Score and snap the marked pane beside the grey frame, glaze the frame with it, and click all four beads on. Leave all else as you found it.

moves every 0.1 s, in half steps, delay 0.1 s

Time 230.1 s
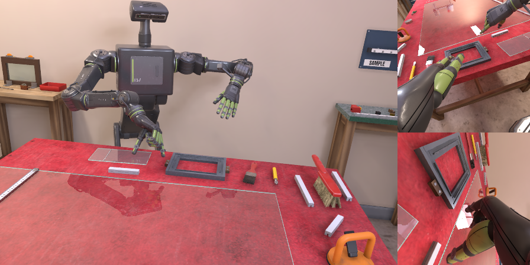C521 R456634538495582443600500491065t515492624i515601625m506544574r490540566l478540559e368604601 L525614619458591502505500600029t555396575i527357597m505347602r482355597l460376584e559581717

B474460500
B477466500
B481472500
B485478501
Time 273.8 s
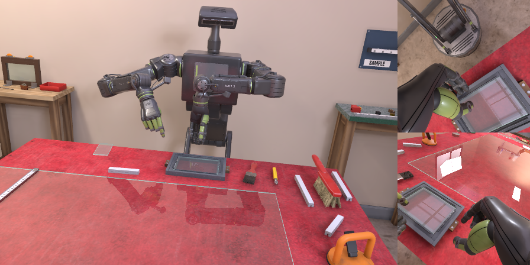C521 R472623564537593505512500401018t515523625i515570626m506543575r490540566l479539560e403599641 L512629569494579439492438422021t515471625i521435625m504435625r487435622l472433609e583575589

Lt500506501i500492502m500505497r501502499
Lt500520502i498478502m501518482r501515490l503508497
Lt500533500i496467499m501520465r502523472l506523485
Lt500534497i495469496m501514456r502522454l507528466
Li498481496m501503472r502510458l505519459
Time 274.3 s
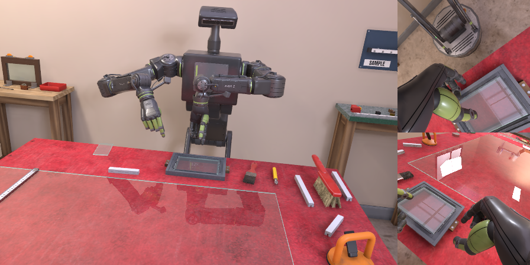C521 R472623564537593505512500401018t515523625i515570626m506543575r490540566l479539560e403599641 L512629569494579439492438422056t515501626i517403626m505457590r489459592l478456592e583575589

Li498492498m501501488l501506471
Lt500504499m501500495r500498493l500499484
Lm500500496r500499497l500499496
Ll500500498
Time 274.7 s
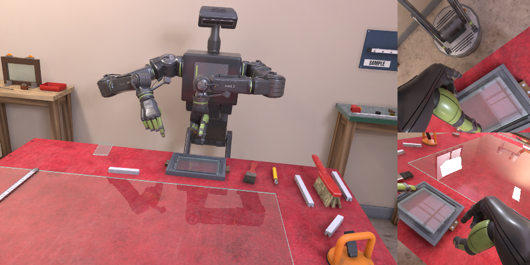C521 R472623564537593505512500401018t515523625i515570626m506543575r490540566l479539560e403599641 L512629569494579439492438422072t515512623i516394624m506457575r490460568l479461562e583575589

R500498498500500502500t500501500 L504498500500496502500t500486502i499507502l500500498
R493502489499502510500 L510496499503484508500t500483502i499511502
R484506478498504518500 L519494496507470515500t500485501i500511501
R477510467497504526500 L527492493510458519500t500490500i500511500
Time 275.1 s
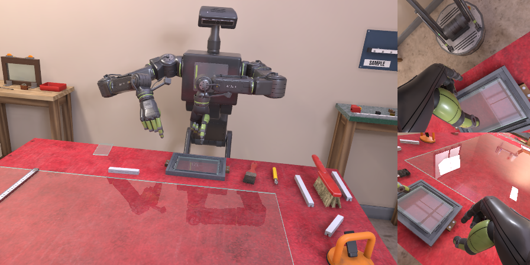C521 R470624561531595504511501401017t515524625i515570626m506543575r490540566l479539560e404599639 L514629569497580440505440420051t515497625i515405626m506456574r490460566l479461560e586576589

R472514461497504532500 L531490491512448523500t500490499i500510499
R468516459496506536500 L533490491514444524500t500488500i500511500
R468516459498506536500 L531490489516444522500t500488500i500512500
R468514459497506534500 L531492489516444520500t500490500i500513500e543508512
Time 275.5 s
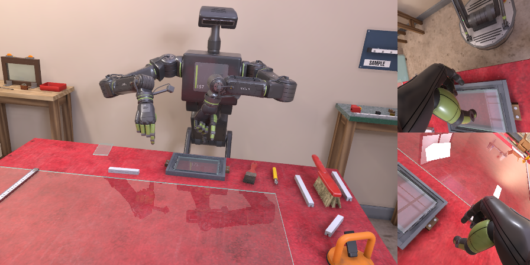C521 R462628552507600503507502400017t515524625i515570626m506543575r490540566l479539560e408597631 L521627566505586450546453424031t515484625i515419625m506456574r490460566l479461560e597580591

R468514459497506534500 L531492489516444520500t500496500i500508500e545504515
R468516459496506536500 L531494489518444518500t501493499i501509499m500500499r500500499l500499499
R468518459496506536500 L533496489518444518500t500498500i500504500m500500501r499500500l500499500
R468518459497506534500 L533496487518444518500t500495499i500507499m501500500
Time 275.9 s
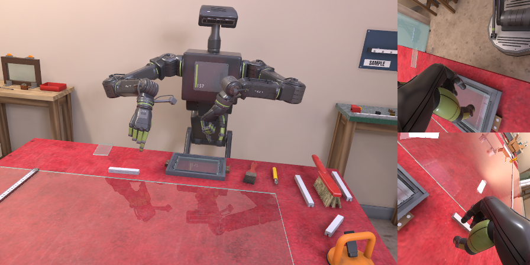C521 R454631544484599502502502400017t515524625i515570626m506543575r490540566l479539560e413596626 L527626564511593464576469443019t515477624i516429625m506457574r490460566l479461559e605581594

R468516459497506534500 L533498489520444516500t499501500i499499500m500500501r500500501
R468516459497506534500 L533498489520444516500t501492498i501508498m500500499r500500499l500500499
R470516461497504532500 L533500489520446516500t500501501i500498501m499500500r501500500l501500500
R475512467495504528500 L533500487522446516500t500502501
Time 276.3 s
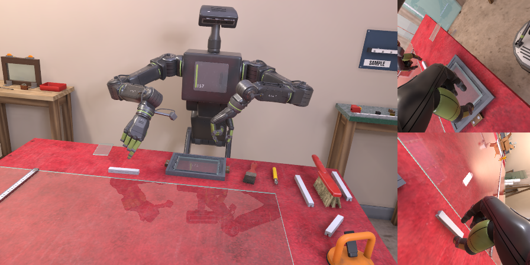C521 R445636534458591503497501400017t515524625i515570626m506543575r490540566l479539560e421595619 L535627561509599486598489481012t516472623i516434624m506457574r490460565l478461559e616585600

R482508478496502520500 L533504489523444514500i499496501m500500501r500500501e536506524
R491502491499502510500 L535504490523444514500e538502526
R496500500 L535504490522446516500
L535508490522446516500
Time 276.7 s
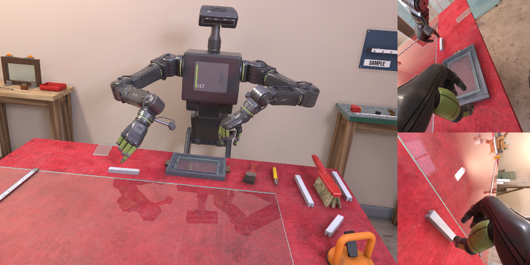C521 R442637531450586503495500400017t515524625i515570626m506543575r490540566l479539560e424595616 L542628559499600506598500521018t515476625i515430625m506457575r490460566l479461560e625586605

L535508490523444514500
L537510490525444515500
L537512490524446517500
L537516490522446516500
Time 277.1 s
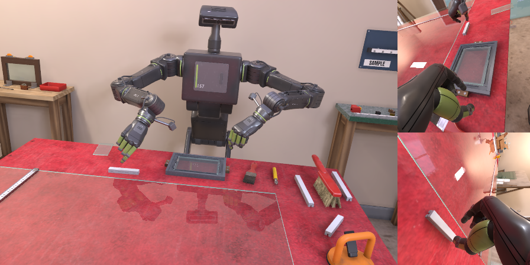C521 R442637531450586503495500400017t515524625i515570626m506543575r490540566l479539560e424595616 L549630557481596521580503560018t515476625i515430625m506457575r490460566l479461560e633589612

L535516492520448516500
L529516495517458514500
L520512498511470509500e516494518
L510506499506484503500e507492507
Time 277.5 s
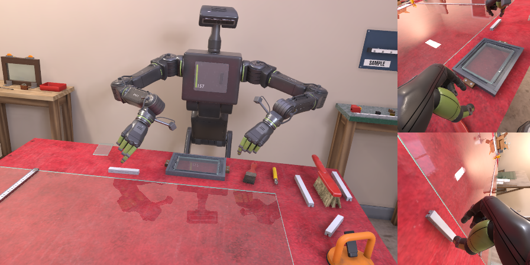C521 R442637531450586503495500400017t515524625i515570626m506543575r490540566l479539560e424595616 L555634555464590525557500582018t515476625i515430625m506457575r490460566l479461560e638589618

L502498500
L498498502500500500500
hold
hold
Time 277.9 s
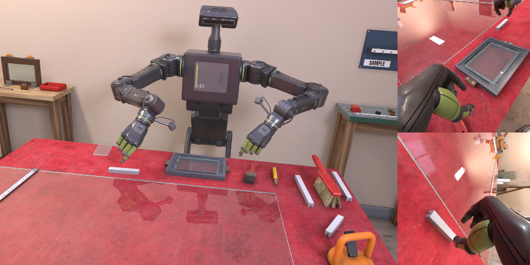C521 R442637531450587503495500400017t515524625i515570626m506543575r490540566l479539560e424595616 L555634555464590525556500583018t515476625i515430625m506457575r490460566l479461560e638589619

hold
L498496502
R498498502
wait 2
R498522504
R498546504498502500500e504516502
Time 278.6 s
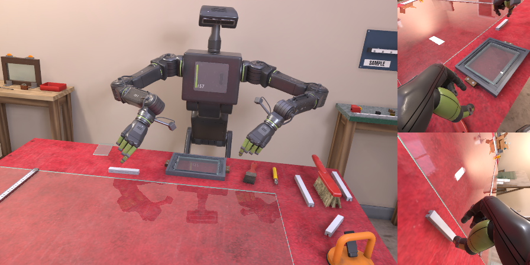C521 R442639531450586503495500400017t515524625i515570626m506543575r490540566l479539560e424596617 L555634555464590525556500583018t515476625i515430625m506457575r490460566l479461560e638589619

R498552504
R498542502
R500532502
R502520504
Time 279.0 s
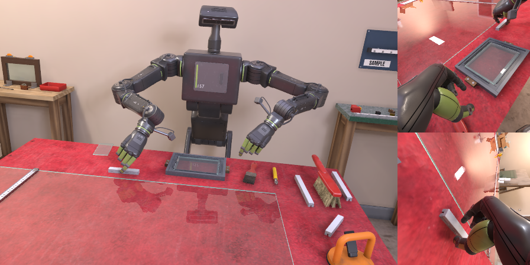C521 R441648531450586503494500400017t515524625i515570626m506543575r490540566l479539560e424599617 L555634555464590525556500583018t515476625i515430625m506457575r490460566l479461560e638589619

R500508502
hold
Rt502500500
Ri500499500
R498504504t502506500i500494500
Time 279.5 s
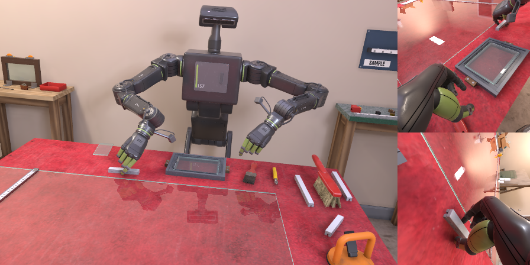C521 R442649531450586502494499400018t513524624i515569626m506543575r490540566l479539560e425600617 L555634555464590525556500583018t515476625i515430625m506457575r490460566l479461560e638589618

R500500504500502498500
R500498504i501493500
R502494502t502505500i501492500
R502490502t501505500i501493500
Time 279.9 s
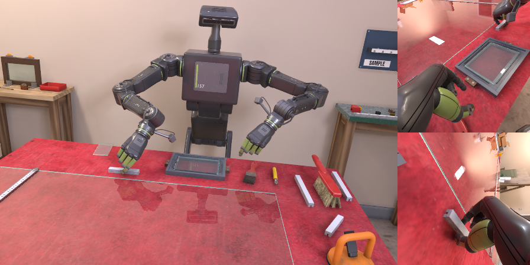C521 R442649531450587503493500400008t515530624i515563626m506543574r490540566l479539560e425600617 L555634555464590525556500583018t515476625i515430625m506457575r490460566l479461560e638589618

Ri501492500
Rt500504499i501494498
Rt501510496i502488495m500500497r500500498l500501498
Rt502517494i503484493r500500497l501500497
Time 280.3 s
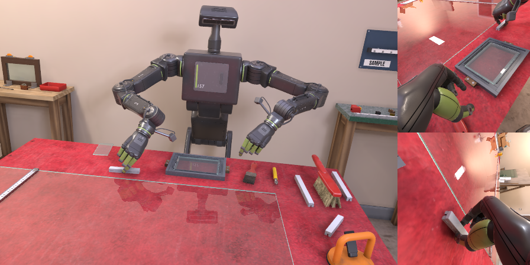C521 R442648531450587503493500400006t515530625i516559626m506543574r490540566l479539560e425600617 L555634555464590525556500583018t515476625i515430625m506457575r490460566l479461560e638589619

Rt502519494i503484494m500500497l501500497
Rm500500497r500500497l501500497
Ri502484494m500500497r500500497
R500494502m500500497l500500498
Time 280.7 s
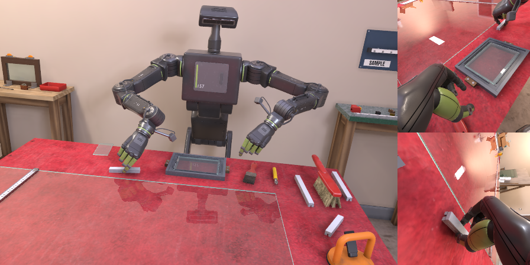C521 R442648531450587503493500400005t515532624i517559626m506544570r490540562l479539556e425600617 L555634555464590525556500583018t515476625i515430625m506457575r490460566l479461560e638589619

R500472502m500500497r500500497l500500498
R504450504500496500500
R520446516500478500500t503517494m500500497r500501497l500501498
R541456528500458500500
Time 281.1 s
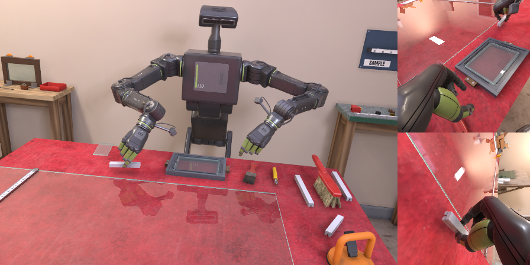C521 R444640532450587499500500400005t515532624i517559626m506544567r490540559l479540553e422597618 L555634555464590525556500583018t515476625i515430625m506457575r490460566l479461560e638589619

R549468533500448500500m500500497r500501498l500501498e464482522
R551478535500446500500
R551486535502446500500
R551490533502446500500m500501499r500501499l500501499
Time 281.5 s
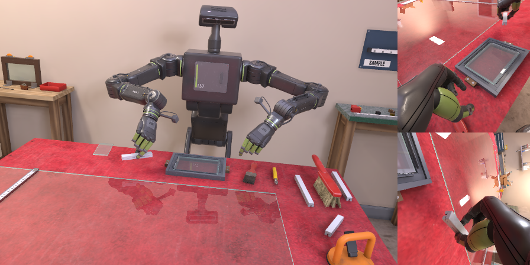C521 R456635538454587480539500408005t515532624i517559626m506544564r490541557l478541552e415594623 L555634555464590525556500583018t515476625i515430625m506457575r490460566l479461560e638589619

R551492533500448500500
R551496533500448498500
R549500533500446498500r499501499
R547502533500446500500
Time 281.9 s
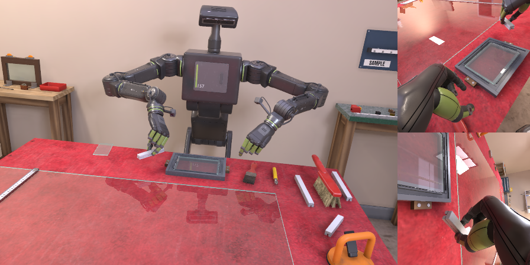C521 R466634543464587465569500427005t515532624i517559626m506545563r490542556l478541551e412594627 L555634555464590525556500583018t515476625i515430625m506457575r490460566l479461560e638589619

R549506533500446500500
R547508531500448500500
R547512531500448500500
R547516529500448500500
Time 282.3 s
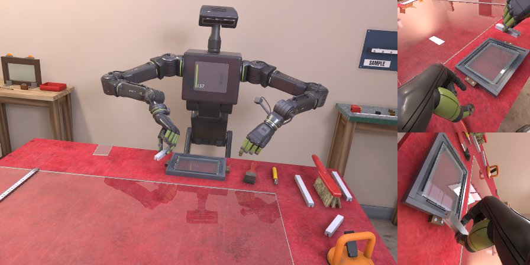C521 R479637549482586453594500465005t515532624i517559626m506545563r490543556l478542551e409593629 L555634555464590525556500583018t515476625i515430625m506457575r490460566l479461560e638589618

R540518524500456500500
R528516519500468500500
R515508512500482500500
hold
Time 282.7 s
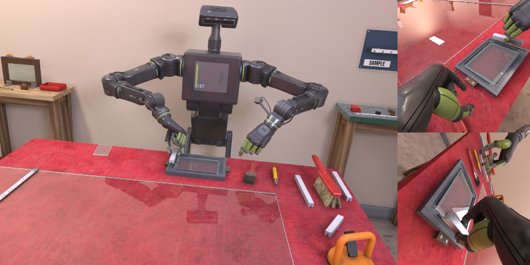C521 R486640553494586450599500488005t515532624i517559626m506545563r490543556l478542551e410594628 L555634555464590525556500583018t515476625i515430625m506457575r490460566l479461560e638589618

hold
R498498502500500498500
hold
hold
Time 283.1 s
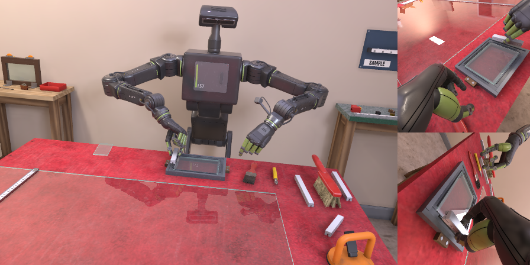C521 R486640553496587450599499490005t515532624i517559626m506545563r490543556l478542551e410594628 L555634555464590525556500583018t515476625i515430625m506457575r490460566l479461560e638589618

R500510500499504494500
R500524500495510487500e495514512
R500524500495508489500
R500516502t504517495r500501500
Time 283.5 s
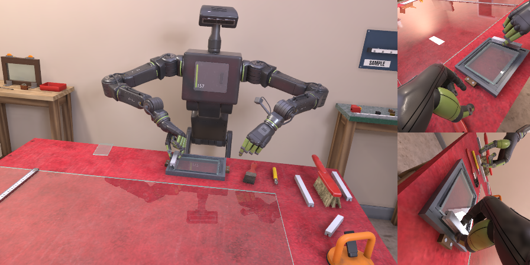C521 R487644552498585448599493485005t515532624i517559626m506545563r490543556l478542551e410596630 L555634555464590525556500583018t515476625i515430625m506457575r490460566l479461560e638589618

R500508502
hold
hold
Rt502509498i500491497
R500500502t500501500i500500501
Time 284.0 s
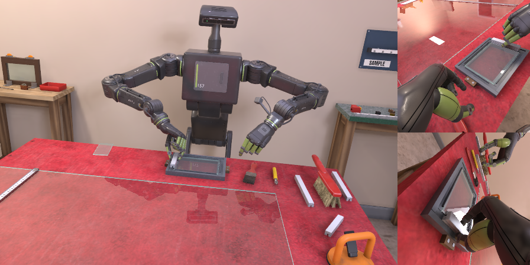C521 R487645552499585447599492485005t515532624i517559626m506545563r490543556l478542551e410597630 L555634555464590525556500583018t515476625i515430625m506457575r490460566l479461560e638589618

R500498502t500498500i500502500
R500496500t500496500i500503500
R500488502t501493500i500507499m500500502r500499502l500499501
R500480502t500493500i499507499m500499505r500498505l501497503
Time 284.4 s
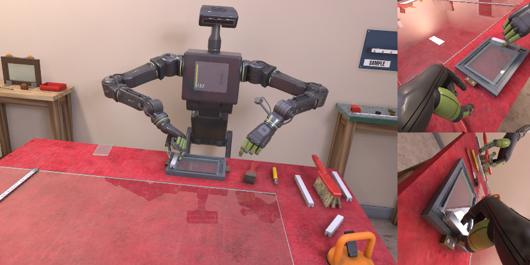C521 R487644552498585448599493485009t514530624i516562626m506545563r490543556l478542551e410596630 L555634555464590525556500583018t515476625i515430625m506457575r490460566l479461560e638589618

R508478501t500498500i499504499m500499504r500499504l501498505
R518482500t500501500m500499507r500497504
R522492498r500498504l500500502
R520506498i500499500m500500505l500501503
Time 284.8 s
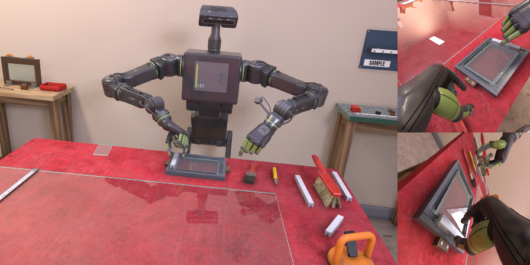C521 R489641552499585448599492485015t515526624i515568625m506543570r490540561l479539555e411595628 L555634555464590525556500583018t515476625i515430625m506457575r490460566l479461560e638589618

R512516499
R504522502m500500502r500500502l500500503
R500530502
R498538500t505501500
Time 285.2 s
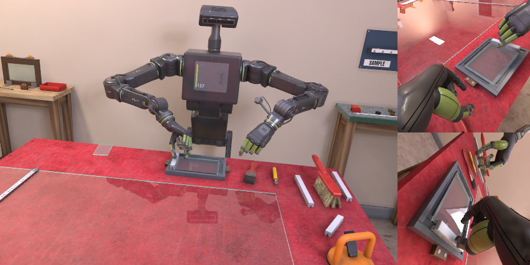C521 R492642552498585447599493485015t510525624i515568625m506543573r490539565l478539559e413597627 L555634555464590524556500583018t515476625i515430625m506457575r490460566l479461560e638589618

R496538498t507501501m500501501r500501501l501500501
Rt510501501
Rt512501502
Rt513502502
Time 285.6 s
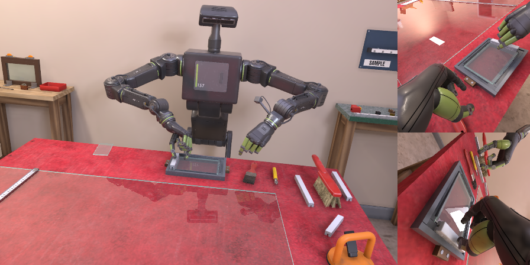C521 R492643552497584446599493485015t508526623i515567625m506544574r490540566l479539560e413598627 L555633556464590524556500583018t515476625i515430625m506457575r490460566l479461560e638589618

R497528494t514502502
R497512494t515502501 L506496501
R489492491504502498500t516500501i500502500 L515488508500498500500
R466476478506512497500t514499501 L525480515500496500500
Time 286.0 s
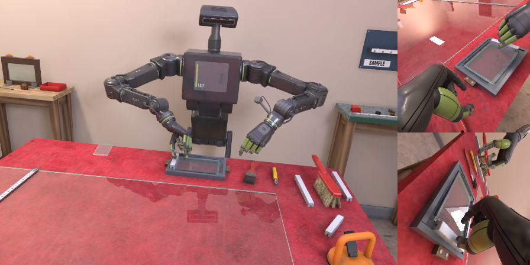C521 R491642551497585447599494484014t514527624i515567625m506544574r490540566l479539560e412596627 L556633556464590524555500583018t515476625i515430625m506457575r490460566l479461560e640588620

R439464468504522496500 L530474523500494500500
R420462461502528498500t500497500 L533470530500494498500
R416470461504530500500t492498499 L533470530500496498500
R416478457504532500500t491499499e489478505 L532472525500496500500
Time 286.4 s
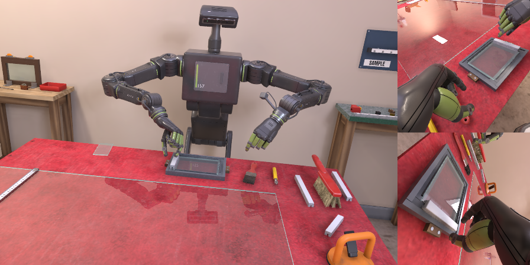C521 R477636544489586451594494468017t524525625i515569625m506544575r490540566l479539560e409593629 L563628560463590523552500585018t515476625i515430625m506457575r490460566l479461560e645585627

R416484455504532500500 L532474523500494500500
R416488453504532500500t497500500 L534474524500494500500
R416490455504532500500 L534472526500496500500
R414494455504530502500 L532472525500496498500
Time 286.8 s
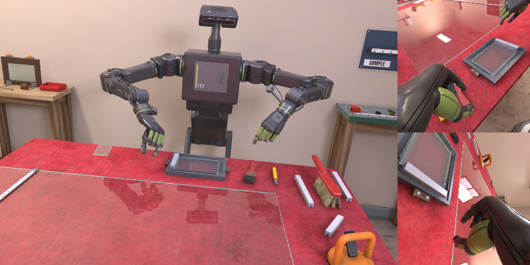C521 R458633535478588458584495446017t516524624i515569625m506544575r490540566l479539560e408590630 L570623565462590521548500588018t515476625i515430625m506457575r490460566l479461560e650582635

R414496455504532502500 L532472525500496498500
R416500455504532500500 L534474526500494500500
R416502455504532500500 L532474525500494500500
R416508455504532502500 L526476521
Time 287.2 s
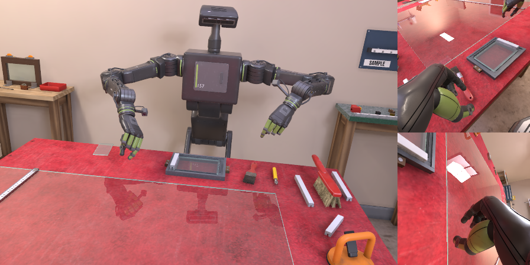C521 R439633526469590468569498428017t515524624i515569625m506544575r490540566l479539560e410589627 L578617570462590519545500589018t515476625i515430625m506457575r490460566l479461560e653579644

R418512455502530502500e525494472 L518482516500498500500
R431512463502524502500 L509490509
R450510475502518502500
R475506489500510502500 L500498502
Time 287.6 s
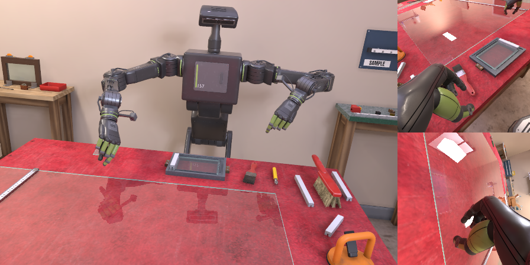C521 R424635518463590477554500416017t515524624i515569625m506544575r490540566l479539560e414588622 L581614572462590519543500590018t515476625i515430625m506457575r490460566l479461560e654578647

hold
R498498502
hold
hold
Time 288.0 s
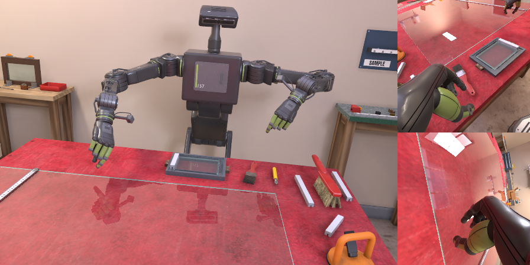C521 R421636517462590478550501413017t515524624i515569625m506544575r490540566l479539560e416588621 L581614572462590519543500590018t515476625i515430625m506457575r490460566l479461560e654578647

hold
B501504502
B503511505
B506519508
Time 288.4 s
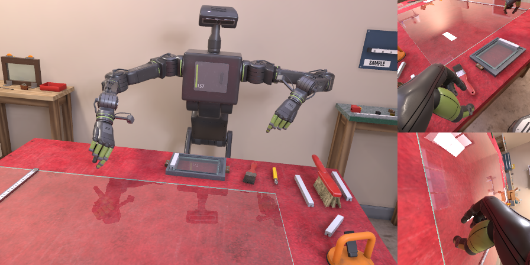C521 R423637516462590478551500414017t515524624i515569625m506544575r490540566l479539560e418588620 L583614572462591518543500590018t515476625i515430625m506457575r490460566l479461560e656578647

B509526511
B511533515
B512540518
R502496502500500500500 B513546520
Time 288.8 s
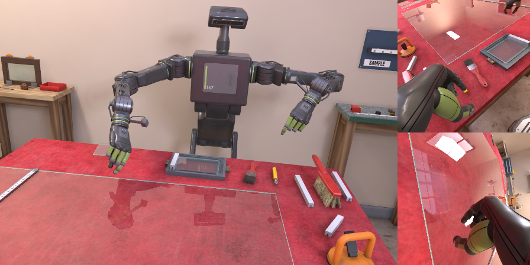C521 R444637505463590477555501416017t515524624i515569625m506544575r490540566l479539560e434588609 L602614569461591517539499592018t515476625i515430625m506457575r490460566l479461560e671578647

B515551522
B516556525
B517560527
B518563528
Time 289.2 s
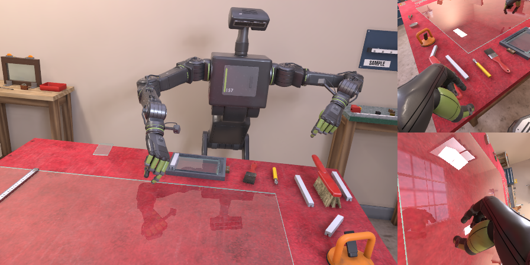C521 R475637493465590474560500420017t515524624i515569625m506544575r490540566l479539560e455588598 L629614566460591514533500594018t515476625i515430625m506457575r490460566l479461560e690578648

B519564528
B519565528
B519565529
B519565529
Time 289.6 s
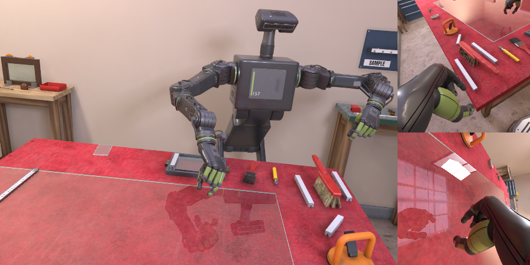C521 R526637478467590471567501426017t515524624i515569625m506544575r490540566l479539560e499588579 L671614565459590511524500597018t515476625i515430625m506457575r490460566l479461560e727578654

B519563528
B518560526
B516557525
B515553523
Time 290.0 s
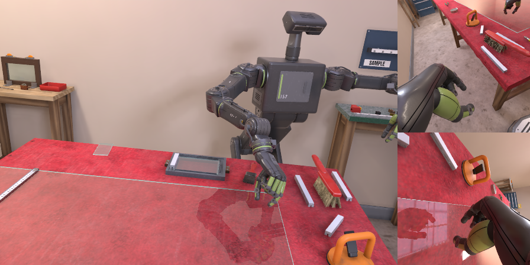C521 R569637469470590468573501432017t515524624i515569625m506544575r490540566l479539560e533588567 L706615568458590507516500599018t515476625i515430625m506457575r490460566l479461560e754578661

B514547521
B513541518
B511535516
B508528513
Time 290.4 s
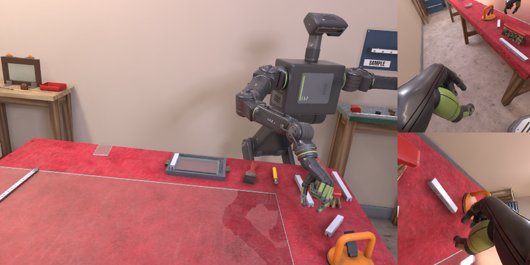C521 R599636464471590467577501436017t515524624i515569625m506544575r490540566l479539560e558588561 L731614572457590505510500599018t515476625i515430625m506457575r490460566l479461560e773578667

B506520509
B504513505
hold
hold
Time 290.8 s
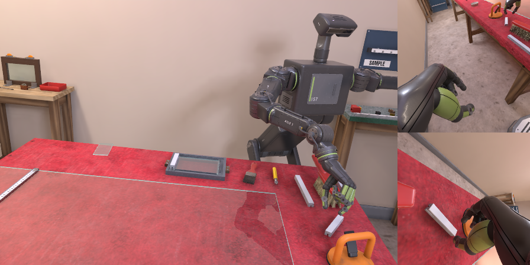C521 R609636464472590466578501437017t515524624i515569625m506544575r490540566l479539560e566588559 L739614573457590504508500600018t515476625i515430625m506457575r490460566l479461560e780578669

hold
hold
hold
hold
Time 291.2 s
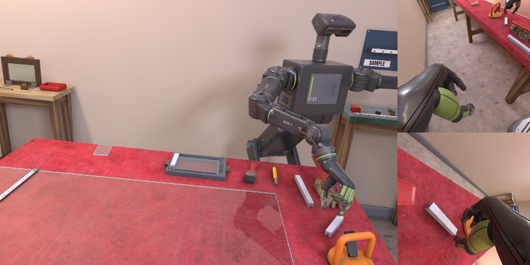C521 R608637464472590466578500437017t515524624i515569625m506544575r490540566l479539560e566588559 L738614573458590504508500600018t515476625i515430625m506457575r490460566l479461560e779578669

R501498503
hold
hold
R511510505500502500500
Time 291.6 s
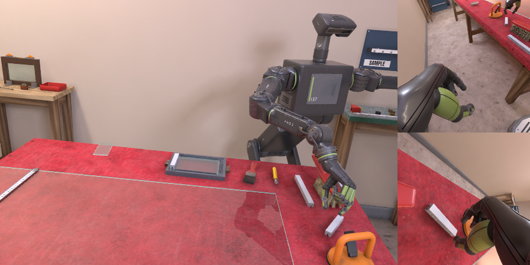C521 R609637464472590466578501437017t515524624i515569625m506544575r490540566l479539560e566588559 L738614573458590504508500600018t515476625i515430625m506457575r490460566l479461560e780578669

R521526506498504499500
R521540506
R509546505
R501538503
